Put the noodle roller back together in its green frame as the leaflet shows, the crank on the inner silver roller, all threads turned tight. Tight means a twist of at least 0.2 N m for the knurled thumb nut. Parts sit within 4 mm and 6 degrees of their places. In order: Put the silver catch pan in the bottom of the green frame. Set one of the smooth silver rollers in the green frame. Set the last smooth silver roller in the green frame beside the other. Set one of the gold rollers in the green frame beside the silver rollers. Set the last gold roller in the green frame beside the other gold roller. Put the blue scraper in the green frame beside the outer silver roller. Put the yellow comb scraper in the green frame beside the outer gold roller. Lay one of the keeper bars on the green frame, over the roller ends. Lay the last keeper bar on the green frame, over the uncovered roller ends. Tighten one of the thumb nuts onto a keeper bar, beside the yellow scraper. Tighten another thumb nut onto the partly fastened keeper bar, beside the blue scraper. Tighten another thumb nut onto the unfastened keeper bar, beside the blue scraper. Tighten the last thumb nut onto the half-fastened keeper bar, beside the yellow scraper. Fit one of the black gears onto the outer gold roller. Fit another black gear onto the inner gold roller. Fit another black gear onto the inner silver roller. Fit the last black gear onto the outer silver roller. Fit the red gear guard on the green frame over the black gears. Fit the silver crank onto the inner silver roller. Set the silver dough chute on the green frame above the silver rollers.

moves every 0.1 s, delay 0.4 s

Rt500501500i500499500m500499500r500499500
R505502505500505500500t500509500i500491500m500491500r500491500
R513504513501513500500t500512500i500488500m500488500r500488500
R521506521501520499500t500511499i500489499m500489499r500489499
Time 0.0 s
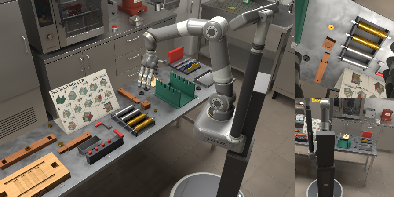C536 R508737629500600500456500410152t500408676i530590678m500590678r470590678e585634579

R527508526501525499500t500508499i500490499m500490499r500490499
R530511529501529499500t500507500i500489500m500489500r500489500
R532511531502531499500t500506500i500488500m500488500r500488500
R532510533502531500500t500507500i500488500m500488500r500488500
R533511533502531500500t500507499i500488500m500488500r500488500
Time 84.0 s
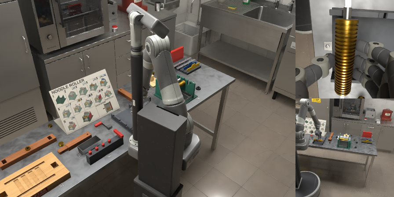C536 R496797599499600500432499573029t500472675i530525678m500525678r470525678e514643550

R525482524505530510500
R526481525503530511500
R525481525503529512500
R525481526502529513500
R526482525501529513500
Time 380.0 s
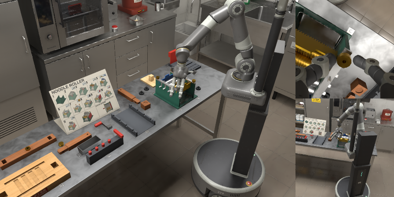C536 R558773656500600499478499402030t500472676i530623658m500526678r470623658e631637667

R500500500500462501500t500504500
R500500500500482500500t500504498i500499501m500494498r500499501
R500500499500496500500t500510496i500494505m500485494r500495504
Rt500515494i500493506m500479491r500491507
Ri500492506m500480492r500492507
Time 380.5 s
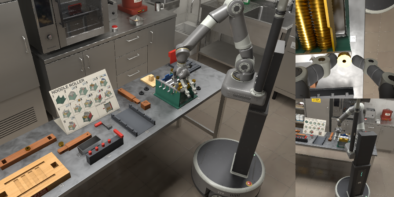C536 R558772656500600500566500425025t500475676i530624657m500523678r470625657e630637671

R500499500500512500500t500515494i500492506m500479491r500492506
R500499500500532500500t500517494i500492506m500478491r500492506
R500499500500545500500i500492505r500492505
R500499500500550500500i500492505m500477491r500492505
R500499499500550500500t500516494i500492505m500478491r500492505
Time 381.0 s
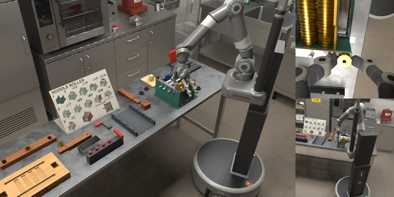C536 R558773656500600500570500429021t500476675i530617663m500520676r470617664e630637671

R500499499500550500500t500515495i500492505m500478492r500492505
R501499499500550500500i500492505m500479492
R501499500500550500500t500514495i500492504m500480493
R501499500500550500500t500513495m500482493
R501499500500550500500t500512496m500483494
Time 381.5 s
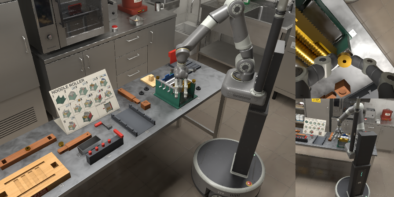C536 R558773656500600500491500400020t500477675i530605671m500520677r470605672e630637668

R501499500500550500500t500511496i500497501m500485494
R500499500500550500500m500485495
R500499500500550500500t500509497m500486495
R501499500500549500500m500487495
R501499500500549500500
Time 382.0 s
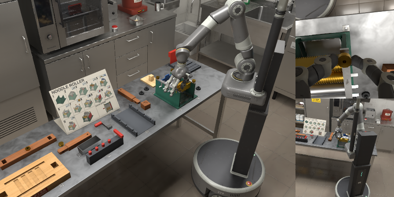C536 R558773656500600500413500451020t500477675i530596676m500520677r470600675e631637665

R501500500500550500500t500508497
R501500500500550500500m500487495
R501499500500550500500
R501499500500550500500t500504499m500493498
R501499500500550500500t500499500m500499500
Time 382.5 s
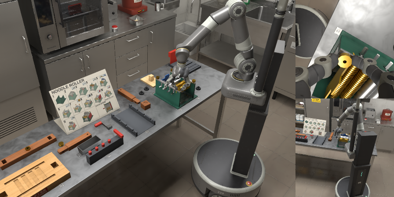C536 R558773656500600500410500543021t500477675i530594676m500521677r470600675e631637662

R501499499500527500500t500498500m500501500
R500500499500486500500t500497500m500503500
R500500500500458500500
R500500500499450500500
R500500500499450500500
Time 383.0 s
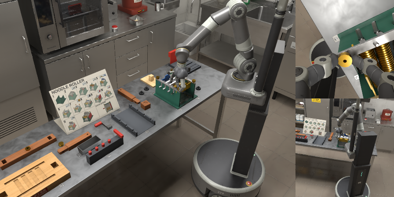C536 R558772656500600500479500598022t500476675i530594676m500522678r470600675e631637659

R500500500500450500500
R500500500500450500500t500499500i500511494r500509494
R500500500500450500500t500498500i500520489m500501500r500514491
R500500501500450500500i500520488r500515490
R500500501500450500500i500517489r500514490
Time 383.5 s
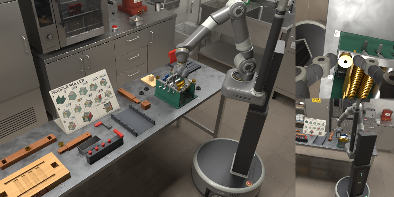C536 R558773656500600500416500554027t500474675i530594676m500525678r470600675e631637661

R500500500500450500500i500511492r500511492
R500500500500450500500i500508494r500508493
R500500500500451500500i500505496r500505496e501500502
R500500500500450500500
R500499500500450500500i500502498
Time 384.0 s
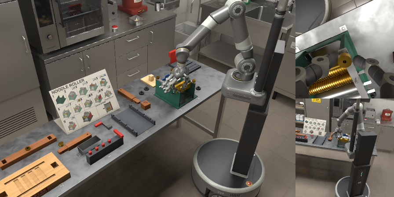C536 R558773656500600500408500462030t500472675i530617663m500526678r470617663e631637664

R500499501500451500500
R500500501500451500500i500501499
R500500500500450500500
R500500500500450500500t500504500m500496500r500500499
R500500500500450500500
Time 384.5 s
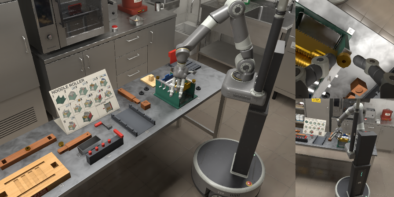C536 R558772656500600500478500402030t500472675i530624658m500526678r470624657e631637667

R500500500500462500500
R500500500500483500500t500504499i500498502m500494498r500502498
R500500500500496500500t500511496i500493506m500483493r500501500
Rt500517493i500493506m500474488r500497503
R500500500t500515494i500492506m500477490r500493505
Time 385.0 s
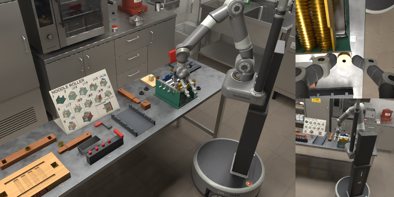C536 R558772656500600500566500425025t500474676i530625657m500523678r470621661e630637671

R500499500500512500500t500515494i500492506m500478491r500492506
R500499500500532500500t500515495i500492506r500492506
R500499500500546500500i500492505r500492505
R500499500500550500500i500492505r500492505
R500499500500550500500i500492505m500479492
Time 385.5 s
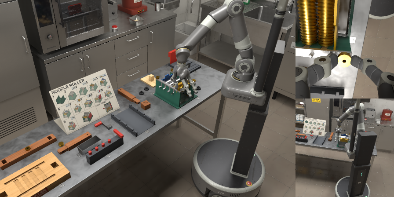C536 R558773656500600500571500429020t500477675i530617664m500520676r470615665e630637671

R501499500500550500500t500514495i500492505r500494503
R501499500500550500500t500513495i500492505m500480492
R501500500500550500500t500512496i500494503m500481493r500495502
R501500499500550500500m500483494r500495502
R501499499500550500500t500511496r500495502
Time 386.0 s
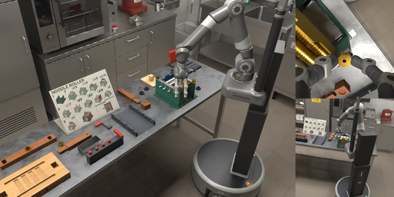C536 R558773656500600500491500400020t500477675i530605671m500520677r470605672e630637668

R501499499500550500500i500498501m500484494r500496502
R501500499500550500500t500510497i500498501m500485495
R501500499500550500500
R501499499500549500500
R501499499499549500500t500509497i500499500m500486495
